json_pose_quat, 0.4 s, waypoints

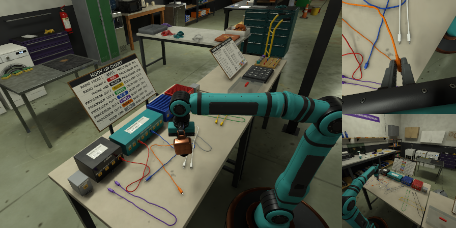R 548 75 162, 0 1 -100, -97 -25 0, 12. Base. Camera 362 739 815, 27 -78 -57, -96 -29 -5
{"arm": {"position": [0.548, 0.075, 0.162], "rotation": [0.003, -0.791, 0.612, 0.002], "gripper": 0.012}, "base": [0.000, 0.000, 0.000]}

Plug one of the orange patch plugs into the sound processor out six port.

{"arm": {"position": [0.599, -0.022, 0.172], "rotation": [0.000, -0.500, 0.866, -0.002], "gripper": 0.000}}
